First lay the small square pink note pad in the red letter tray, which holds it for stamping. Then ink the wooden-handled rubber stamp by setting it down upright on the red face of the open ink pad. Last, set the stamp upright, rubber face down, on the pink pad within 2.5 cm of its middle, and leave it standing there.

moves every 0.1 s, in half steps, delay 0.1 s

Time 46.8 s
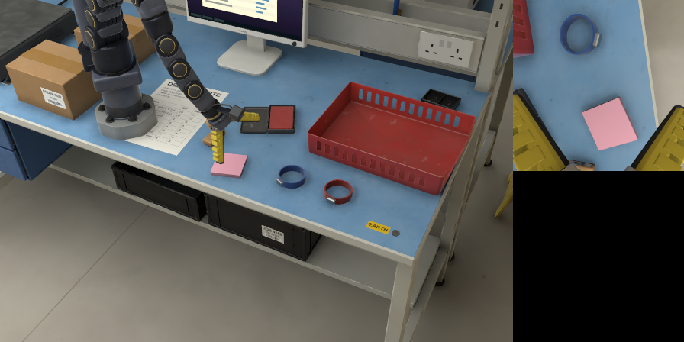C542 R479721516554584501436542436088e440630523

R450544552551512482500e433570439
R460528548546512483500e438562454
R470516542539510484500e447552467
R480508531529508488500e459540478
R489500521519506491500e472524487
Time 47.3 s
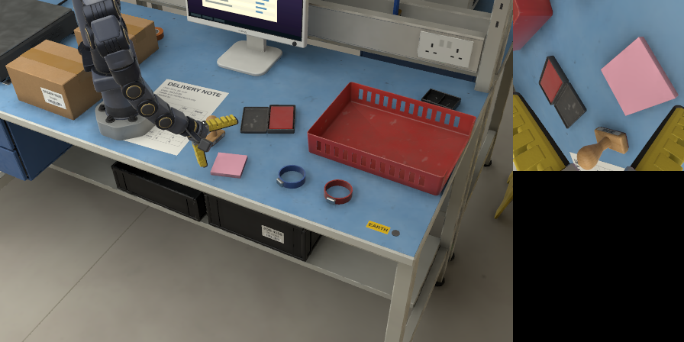C542 R467730529567568528440573468088e423648508

R495500510509504495500
hold
hold
hold
R512522505501500502460
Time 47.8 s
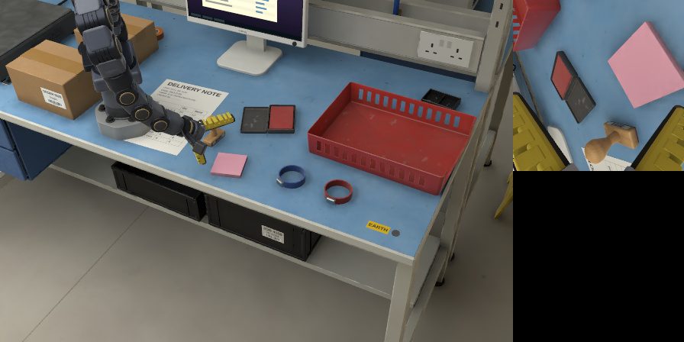C542 R467730531570564531441577474088e419652506

R525544507501500502460
R528550510500498500460
R525546510500500500460
R517536507500500500469
R507526499
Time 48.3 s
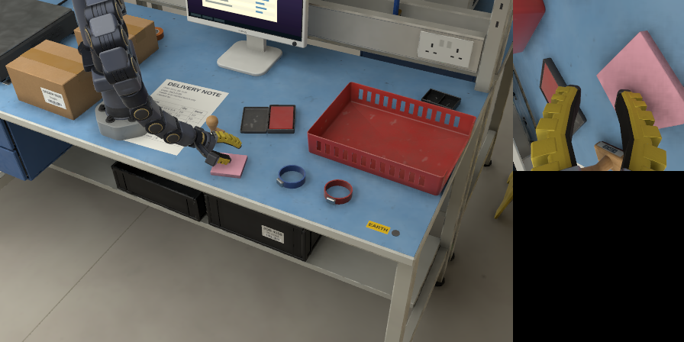C542 R473740533570564532441577474021e425662505

R497516487
R486508475
R480506465
R477504459
R476504457
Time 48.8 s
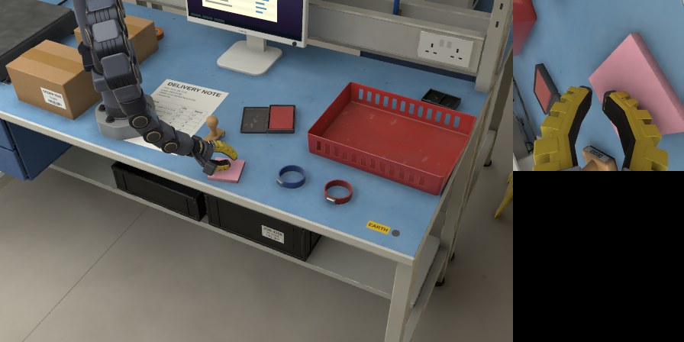C542 R470743527570564531442577474013e425664502

R477504456
R480504459
R482504468
R488504481
hold
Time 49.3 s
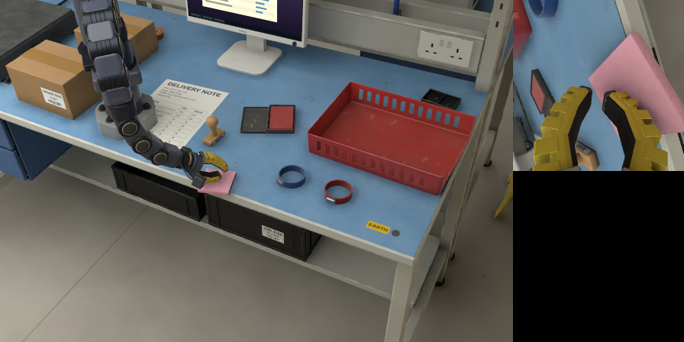C542 R465743517570564532441577474013e422663499

hold
hold
R500492500
R497480497500502500503
R481468490500502494500
R462464481504502489513
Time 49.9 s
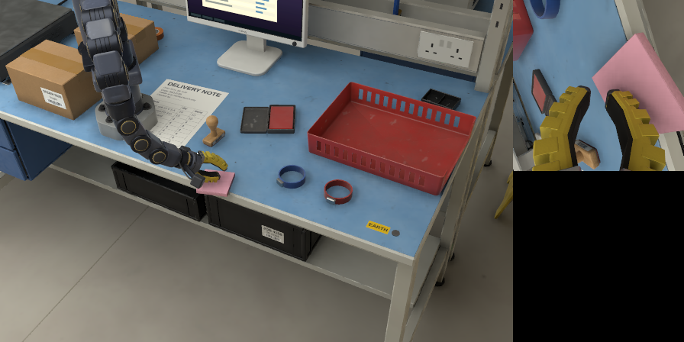C542 R465741517570564531441577474019e422661499

R445478474508504479500
R441496472512506471512
R441512472513506467500
R446524472512506465500
R460544482514506464500
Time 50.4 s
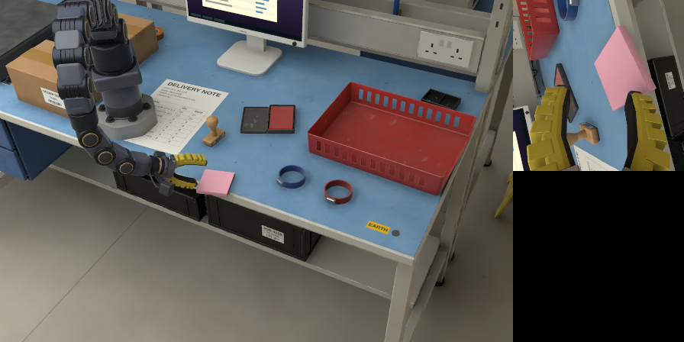C542 R451737510583546532457589483047e402666493

R478554490512508468500
R501544502507506481500
R522528510
R536516511500500500500
R540508512
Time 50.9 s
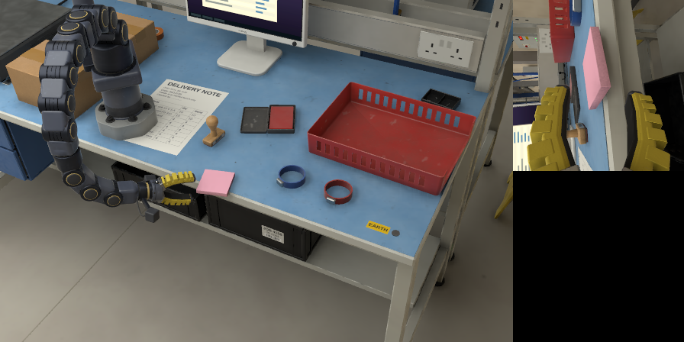C542 R448747508592524532478597492047e392689491

R533502511
R522498507
R511498504
hold
hold
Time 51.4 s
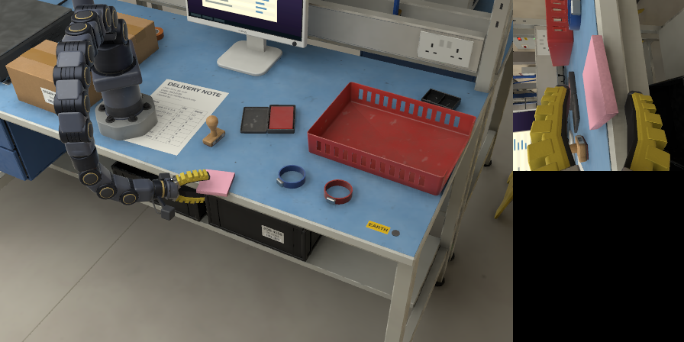C542 R455748511592524532477597492047e399689491

hold
R500500500500500500460
R500500500500500500460
R500500500500500500460
R500500500500500500476
hold
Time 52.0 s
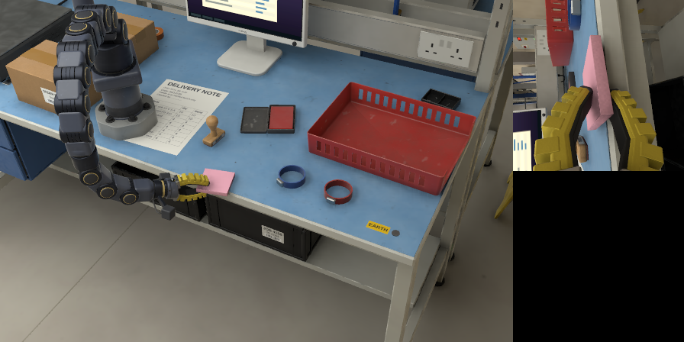C542 R455748511592524532477597492012e399689491

R500500500
R504488502
R510468505
R525448510498498501500
R547436520498496504500
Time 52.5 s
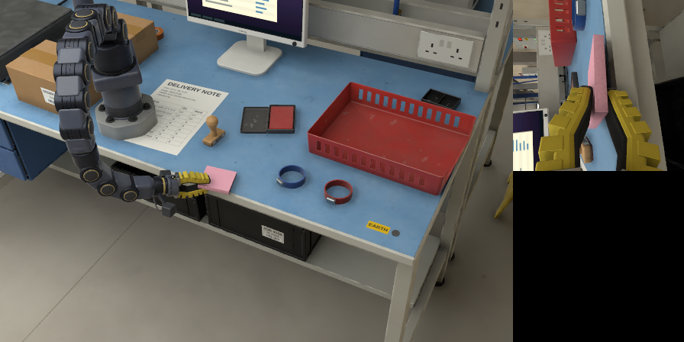C542 R456745511592524531477597492005e400686492

R568436528497494505500
R580444533498494504500
R587454535497494505500
R589460541498494507500
R591464540497494505500e587454538
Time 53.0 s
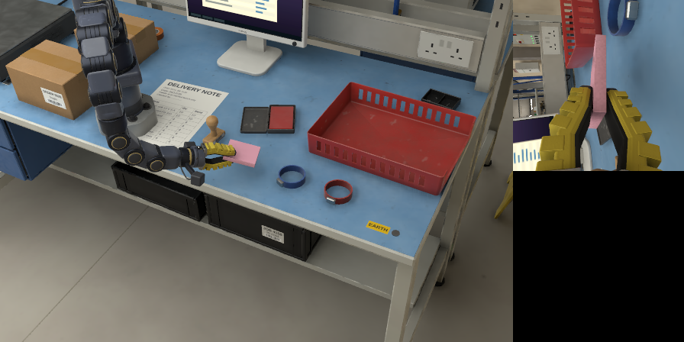C542 R474730519589530535473596489004e420668497

R591468540497494505500e584460541
R592468541497494505500e586460547
R592470541498494507500e586460552
R592474541498494507500e583464555
R592474541495494507500e579468556
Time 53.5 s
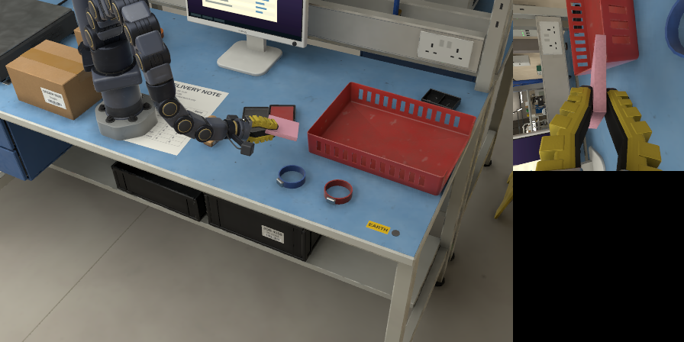C542 R497721529585535539469594484004e444657509

R594474540495494507500
R594474540497494505500
R594478543497494505500
R595482542497494505500
R595488542498494507500
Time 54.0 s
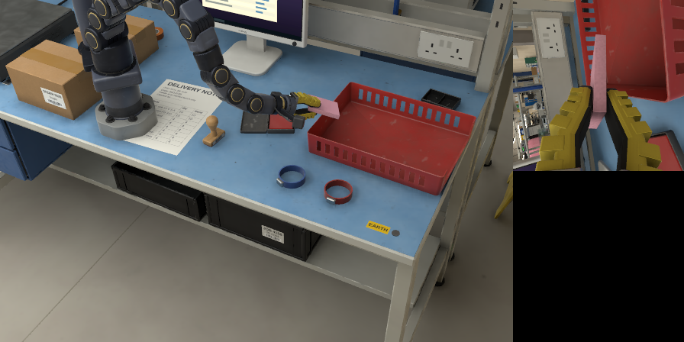C542 R525714542580542543464591479004e465650525

R595490542497494505500
R594500540495496507500
R591516540497496508500
R585534539497494505500
R574558533497494505500
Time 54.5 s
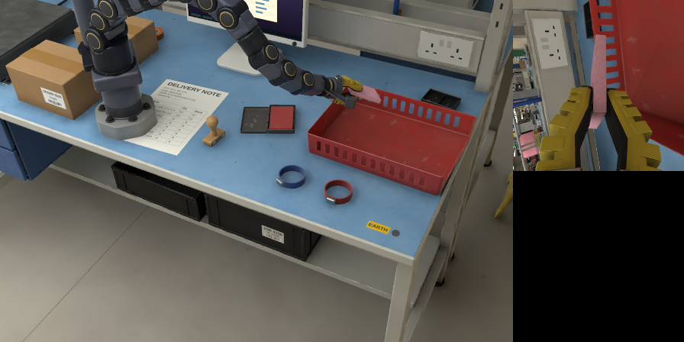C542 R550713554574549546459587474004e482653539

R555570523498496504500
R537570512498498504500
R521556506498498504500
R507530499
hold
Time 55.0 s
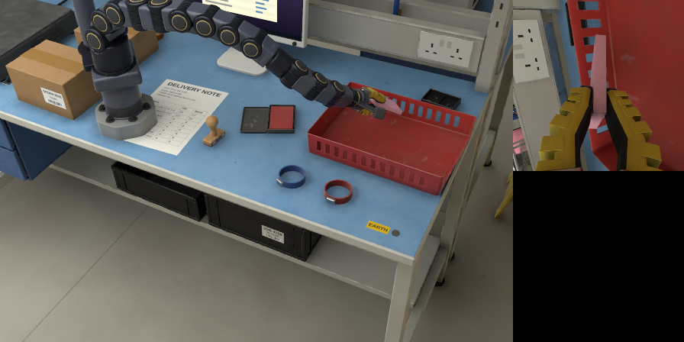C542 R564728561570553549457585470004e491674542

hold
hold
hold
R499520498
R500536500
